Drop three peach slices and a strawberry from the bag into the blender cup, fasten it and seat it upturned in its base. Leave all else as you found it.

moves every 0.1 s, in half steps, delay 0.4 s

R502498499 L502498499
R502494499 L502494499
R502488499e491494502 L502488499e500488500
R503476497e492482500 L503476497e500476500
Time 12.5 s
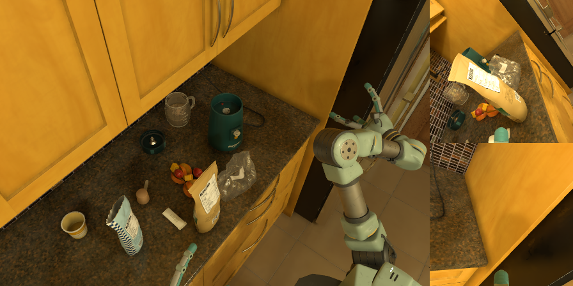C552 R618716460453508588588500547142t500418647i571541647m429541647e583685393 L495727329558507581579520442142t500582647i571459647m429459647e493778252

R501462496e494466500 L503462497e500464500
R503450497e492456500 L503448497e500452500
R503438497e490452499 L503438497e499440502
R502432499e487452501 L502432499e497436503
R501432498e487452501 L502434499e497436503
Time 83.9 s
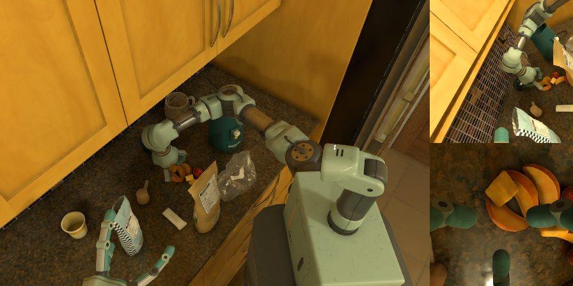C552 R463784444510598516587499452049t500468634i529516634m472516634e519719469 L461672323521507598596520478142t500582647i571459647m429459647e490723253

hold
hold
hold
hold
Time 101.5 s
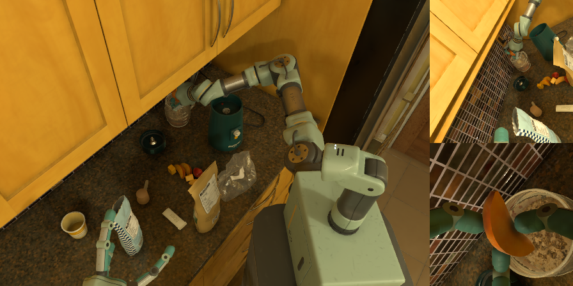C552 R462759518442559557554579473029t500476632i519511632m481511632e563699484 L461672323521507598596520478142t500582647i571459647m429459647e490723252

Rt500491505i514508509m486508509
Rt500482513i516509512m484509512
Rt500476513i520512511m479512511
Rt500472508i523514506m476514506
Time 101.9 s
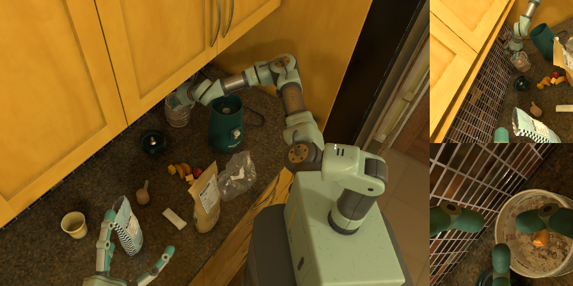C552 R462758518442559557554579473034t500474632i521512633m479512632e563699484 L461672323521507598596520478142t500582647i571459647m429459647e490723252

Rt500476502i523514502m475515502
Rm476515500
Rt500492500m480515498
Rt500497500m487511497
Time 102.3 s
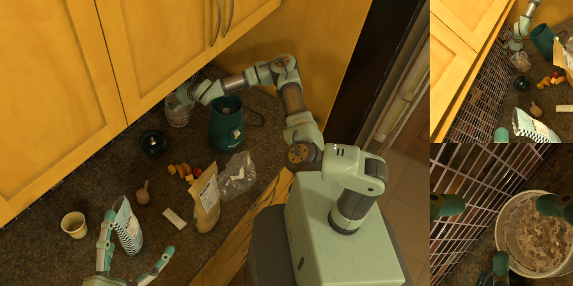C552 R462758518442559557554580473080t500450646i542524645m460522645e563699484 L461672323521507598596520478142t500582647i571459647m429459647e490723253

hold
hold
Rm498501499
Rm500499499
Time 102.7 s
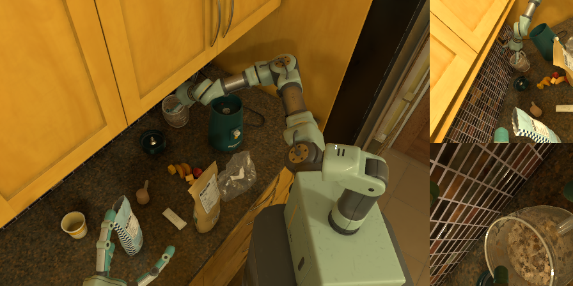C552 R462758518442559557554579473128t500430647i561535646m435538647e563699484 L461672323521507598596520478142t500582647i571459647m429459647e490723253

Rm502498500
R501494496m502497500
Rm501498500
R506482493m501498500
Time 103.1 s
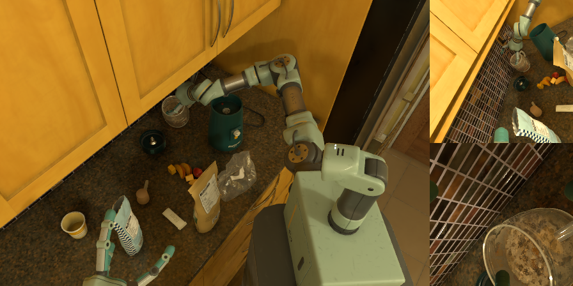C552 R462758518442559557554579473131t500429647i561535646m432541645e563699484 L461672324521507598596520478142t500582647i571459647m429459647e490723253

R514460487m501498500
R519452468494506500500
R517462440482516497500m500498500
R512492412470526496500
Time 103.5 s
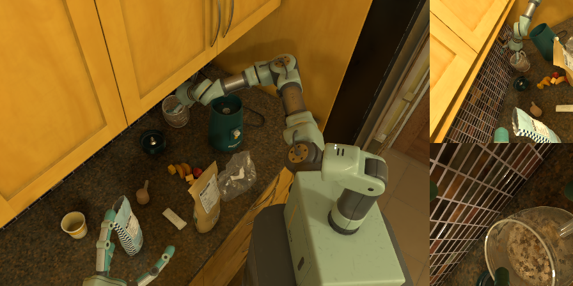C552 R462758518442559557554579473128t500429646i561535646m436538646e563699484 L461672324521507598596520478142t500582647i571459647m429459647e490723252

R506524398462532494500m500500501
R497546394457536491500
R489558400455538490500m501501500
R476562411455538488500m501500500
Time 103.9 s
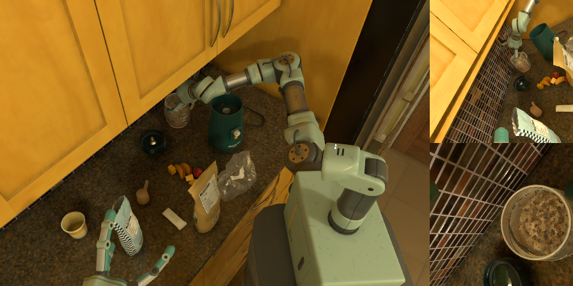C552 R464753512445562556553578466126t500429647i561535646m438535646e565697484 L461672323521507598596520478142t500582647i571459647m429459647e490723252

R462562424458538487500
R446560438458538485500
R432560453459536483500
R424556466459534481500
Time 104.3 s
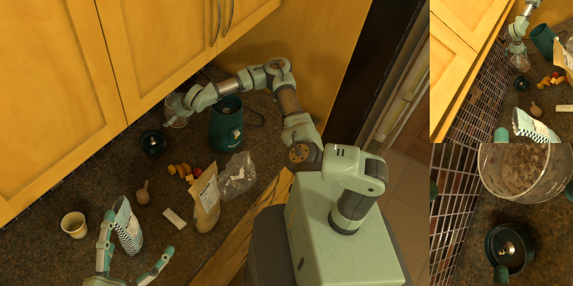C552 R463760496458576550547565440126t500429647i561535646m438536647e557702484 L461672323521507598596520478142t500582647i571459647m429459647e490723253

R426546477459534481500
R436532483459536481500
R449516489461540482500
R465502493463542484500
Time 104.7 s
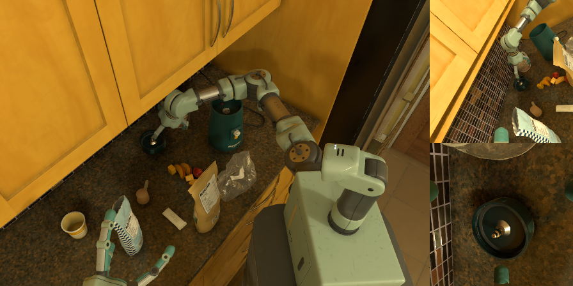C552 R456770487472588539537548420126t500429647i561535646m438535647e542712480 L461672324521507598596520478142t500582647i571459647m429459647e490723253

R478488498465544485500
R487482501468540488500
R492480500472534489500
R496484499481524493500
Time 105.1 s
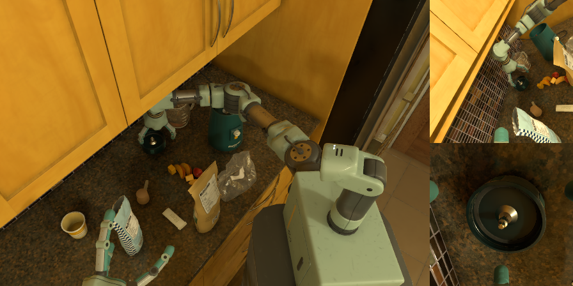C552 R445777484490597520521522405126t500429647i561535646m438535647e524718472 L461672324521507598596520478142t500582647i571459647m429459647e490723253

hold
hold
hold
R505496497500500500500
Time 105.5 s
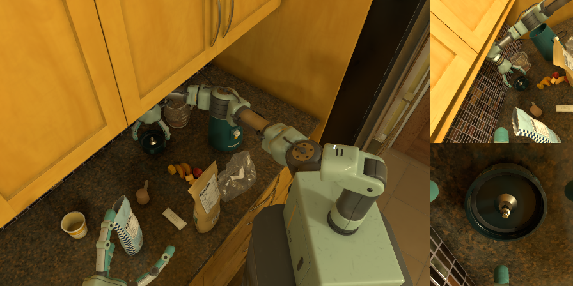C552 R442776484498600505503505400126t500429647i561535646m438535647e513717464 L461672323521507598596520478142t500582647i571459647m429459647e490723252

hold
hold
hold
hold
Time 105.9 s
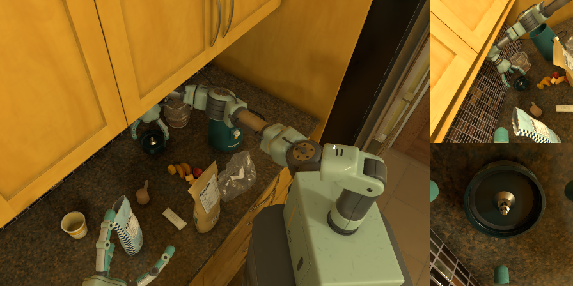C552 R442775484500600500497500400126t500429647i561535646m438535647e510716462 L461672323521507598596520478142t500582647i571459647m429459647e490723252

hold
hold
hold
Rt500497500i502501500m498501500
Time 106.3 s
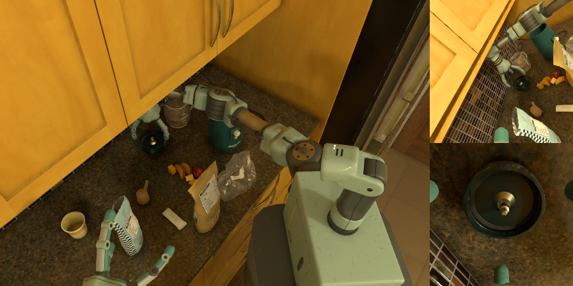C552 R442775484500600500497500400126t500429647i561535646m438535647e510716462 L461672323521507598596520478142t500582647i571459647m429459647e490723252

Rt500494501i505503501m495503501
Rt500492500i508505500m492505500
Rt500493500i507504500m493504500
Rt500495500
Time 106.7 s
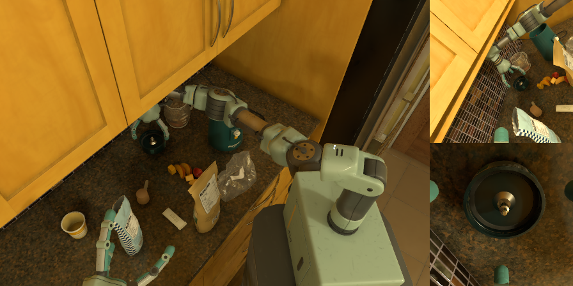C552 R442775484500600500497500400126t500429647i561535646m438535647e510716462 L461672323521507598596520478142t500582647i571459647m429459647e490723253

hold
Rt500499500
hold
hold
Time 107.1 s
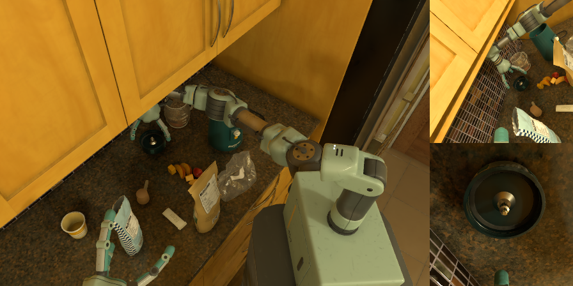C552 R442775484500600500497500400142t500420647i570541646m429541647e510716462 L461672323521507598596520478142t500582647i571459647m429459647e490723253

hold
hold
hold
hold
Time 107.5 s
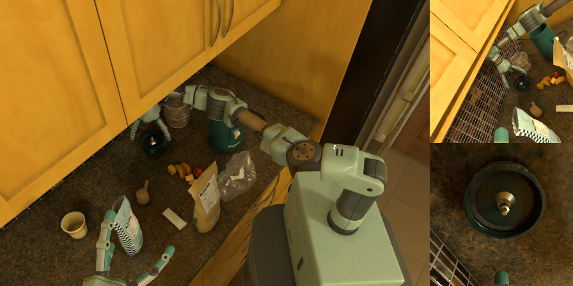C552 R442775484500600500497500400142t500418647i571541646m429541647e510716462 L461672323521507598596520478142t500582647i571459647m429459647e490723253

hold
hold
hold
hold
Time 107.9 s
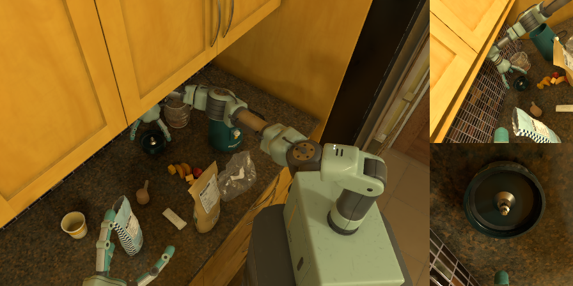C552 R442775484500600500497500400142t500418647i571541646m429541647e510716462 L461672323521507598596520478142t500582647i571459647m429459647e490723253

hold
hold
hold
hold
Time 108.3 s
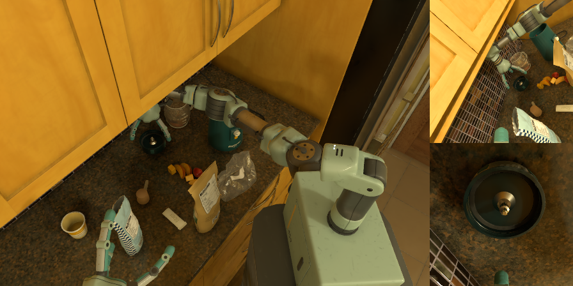C552 R442775484500600500497500400142t500418647i571541646m429541647e510716462 L461672323521507598596520478142t500582647i571459647m429459647e490723252

hold
hold
hold
hold
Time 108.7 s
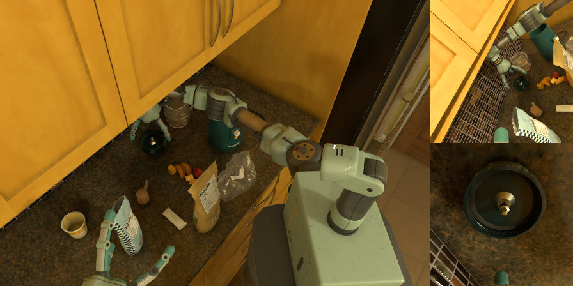C552 R442775484500600500497500400142t500418647i571541646m429541647e510716462 L461672323521507598596520478142t500582647i571459647m429459647e490723252

hold
hold
hold
hold
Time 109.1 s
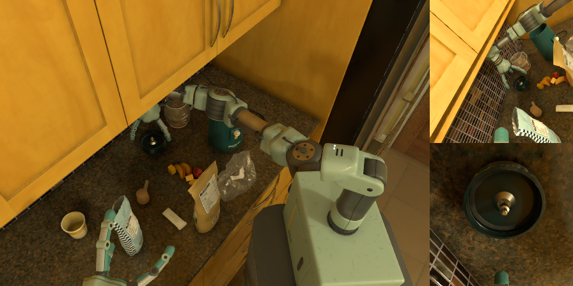C552 R442775484500600500497500400142t500418647i571541646m429541647e510716462 L461672323521507598596520478142t500582647i571459647m429459647e490723253

hold
hold
hold
hold
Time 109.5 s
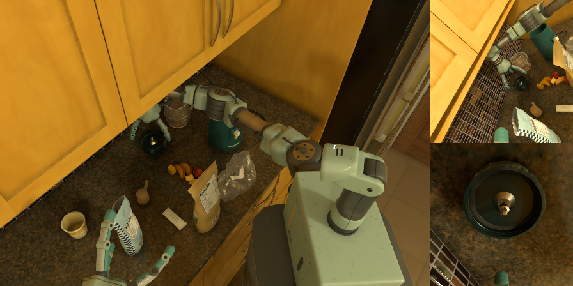C552 R442775484500600500497500400142t500418647i571541646m429541647e510716462 L461672323521507598596520478142t500582647i571459647m429459647e490723253

hold
hold
hold
hold
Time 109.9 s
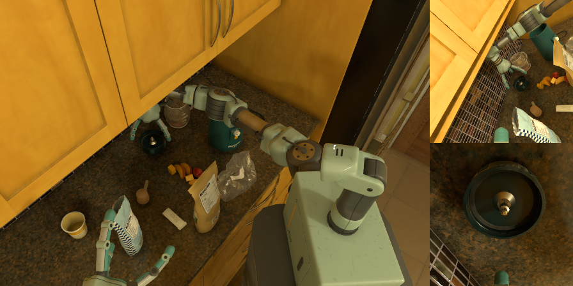C552 R442775484500600500497500400142t500418647i571541646m429541647e510716462 L461672323521507598596520478142t500582647i571459647m429459647e490723253

hold
hold
hold
hold
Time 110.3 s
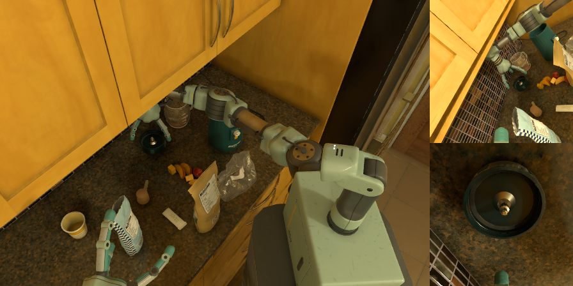C552 R442775484500600500497500400142t500418647i571541646m429541647e510716462 L461672323521507598596520478142t500582647i571459647m429459647e490723253

hold
hold
hold
hold
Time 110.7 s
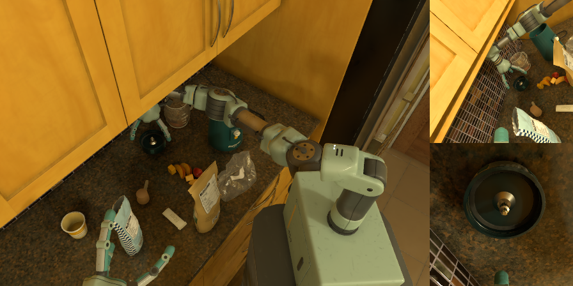C552 R442775484500600500497500400142t500418647i571541646m429541647e510716462 L461672323521507598596520478142t500582647i571459647m429459647e490723253

hold
hold
hold
hold
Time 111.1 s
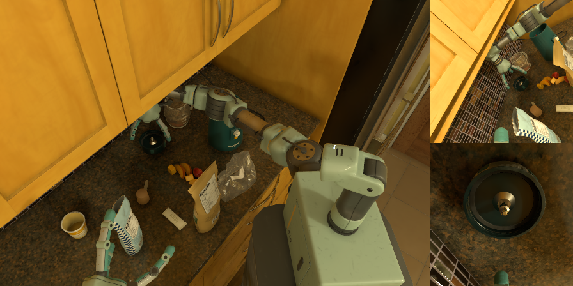C552 R442775484500600500497500400142t500418647i571541646m429541647e510716462 L461672323521507598596520478142t500582647i571459647m429459647e490723253

hold
hold
hold
hold
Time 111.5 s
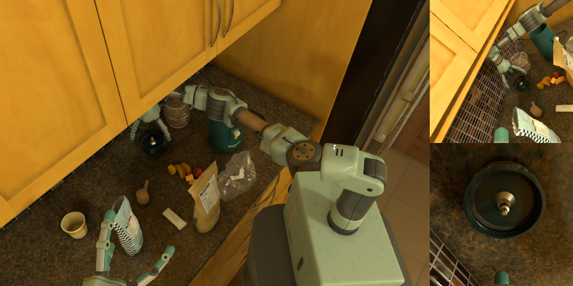C552 R442775484500600500497500400142t500418647i571541646m429541647e510716462 L461672323521507598596520478142t500582647i571459647m429459647e490723253

hold
hold
hold
hold
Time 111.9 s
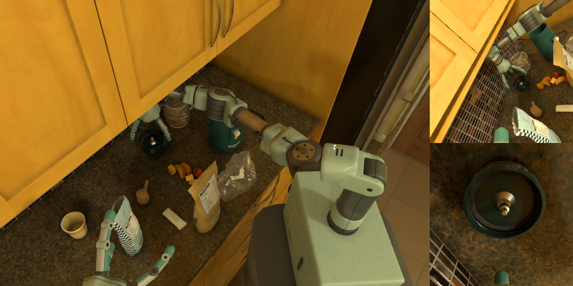C552 R442775484500600500497500400142t500418647i571541646m429541647e510716462 L461672323521507598596520478142t500582647i571459647m429459647e490723253

hold
hold
hold
hold
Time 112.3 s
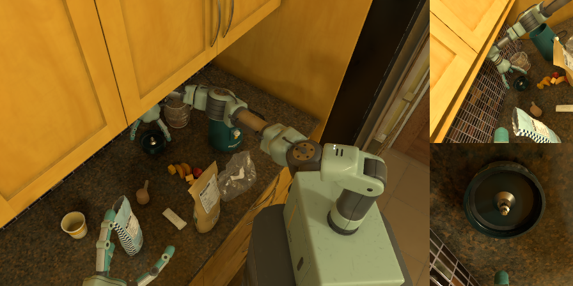C552 R442775484500600500497500400142t500418647i571541646m429541647e510716462 L461672323521507598596520478142t500582647i571459647m429459647e490723253

hold
hold
hold
hold
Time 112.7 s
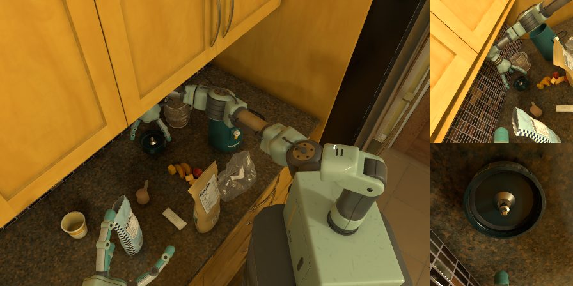C552 R442775484500600500497500400142t500418647i571541646m429541647e510716462 L461672323521507598596520478142t500582647i571459647m429459647e490723253

hold
hold
hold
hold
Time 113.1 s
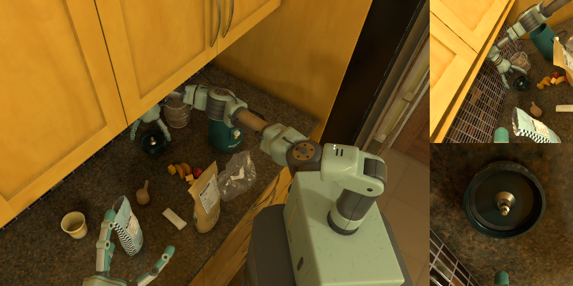C552 R442775484500600500497500400142t500418647i571541646m429541647e510716462 L461672323521507598596520478142t500582647i571459647m429459647e490723253

hold
hold
hold
hold
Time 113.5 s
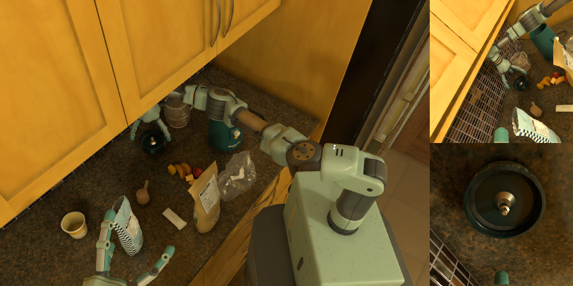C552 R442775484500600500497500400142t500418647i571541646m429541647e510716462 L461672323521507598596520478142t500582647i571459647m429459647e490723253

hold
hold
hold
hold
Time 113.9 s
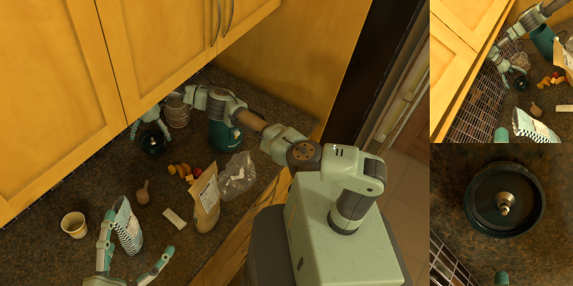C552 R442775484500600500497500400142t500418647i571541646m429541647e510716462 L461672323521507598596520478142t500582647i571459647m429459647e490723253

hold
hold
hold
hold
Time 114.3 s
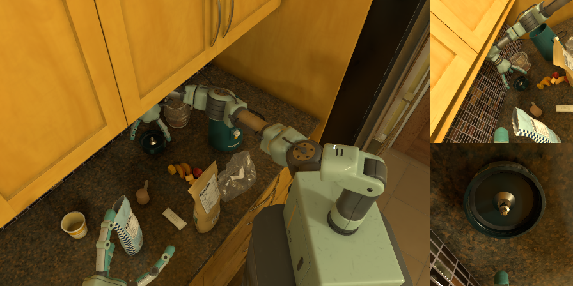C552 R442775484500600500497500400142t500418647i571541646m429541647e510716462 L461672323521507598596520478142t500582647i571459647m429459647e490723253

hold
hold
hold
hold
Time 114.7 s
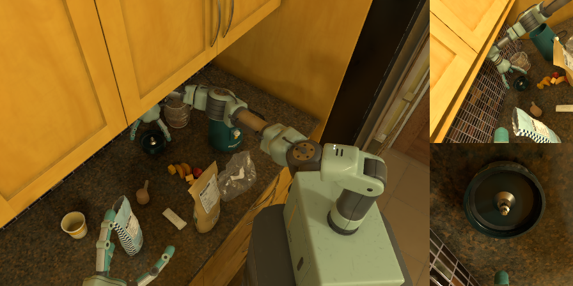C552 R442775484500600500497500400142t500418647i571541646m429541647e510716462 L461672323521507598596520478142t500582647i571459647m429459647e490723253

hold
hold
R503498497t500501500i499499500m501500500
R500516494t500505500i495497500m505497500
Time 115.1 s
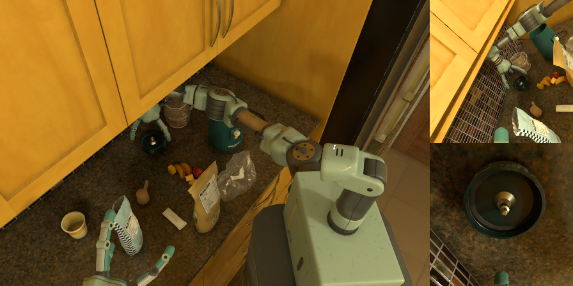C552 R442775484500600500497500400142t500418647i571541646m429541647e510716462 L461672323521507598596520478142t500582647i571459647m429459647e490723253

R495534488
R493546486t500504500i496498500m504498500
R495544488t500503500i496498500m503498500
R500540494t500503500m504498500
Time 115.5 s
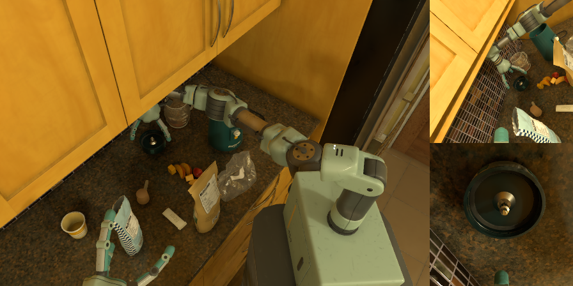C552 R442775484500600500497500400142t500419647i570540647m430541647e510716462 L461672323521507598596520478142t500582647i571459647m429459647e490723253

R503538495t500503500
R505536497t500499500m501500500
R505534497t500504501i492495502m507496502
R503522497t500502500i500500499m500500499
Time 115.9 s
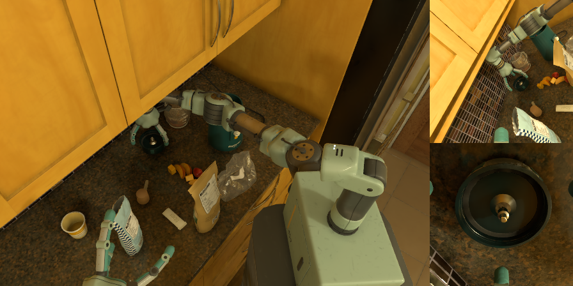C552 R440782483500600500497500400133t500425647i564537647m436537647e507719460 L461672323521507598596520478142t500582647i571459647m429459647e490723252

Rt500504501i495497501m505497501
R505502495t500499499i504502499m497502499
Rt500499499
hold
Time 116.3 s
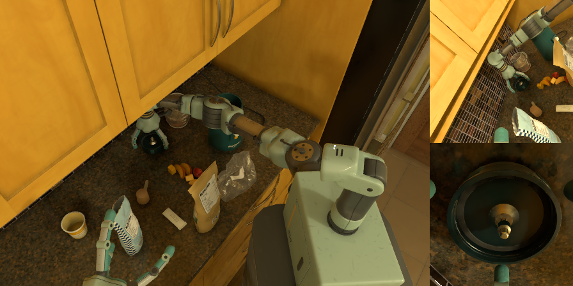C552 R440789483500600500497500400124t500428648i559534648m441535648e506722458 L461672324521507598596520478142t500582647i571459647m429459647e490723253

hold
hold
hold
Rt500505500i497499500m502498500
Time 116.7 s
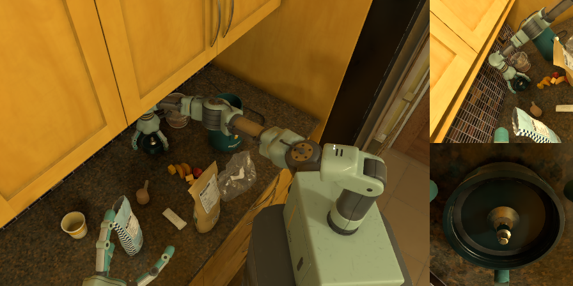C552 R440790482500600500497500400126t500428647i562535647m439536647e506723457 L461672323521507598596520478142t500582647i571459647m429459647e490723253

Rt500507500i496498500m503498500
Ri496498500m503498500
Rt500502500i496498500m503498500
Rt500501500i496498500m504498500
